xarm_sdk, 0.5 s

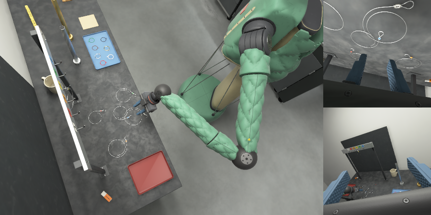R 684 -106 727, 37 93 -7, 92 -37 -12, 110. L 513 654 106, 48 40 -78, -68 73 -5, 40. Camera 407 1018 1198, -2 -37 -93, -93 -34 15
right.set_servo_cartesian([683.8, -106.1, 726.7, -120.6, -81.8, 8.7])
right.set_gripper_position(850)
left.set_servo_cartesian([513.0, 654.0, 106.1, -176.6, 38.8, -134.7])
left.set_gripper_position(311)

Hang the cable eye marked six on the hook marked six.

right.set_servo_cartesian([683.9, -105.8, 726.8, -120.3, -81.9, 8.4])
left.set_servo_cartesian([515.4, 655.9, 58.2, -180.0, 40.0, -139.9])
